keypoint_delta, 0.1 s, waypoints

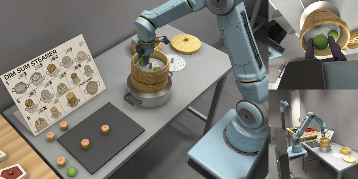R 56 840 1022, 0 100 0, -58 0 82, 37. Base. Camera 1085, 0 70 71, 100 -1 0

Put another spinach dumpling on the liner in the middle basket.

R507534501497500503503500496 B500500500
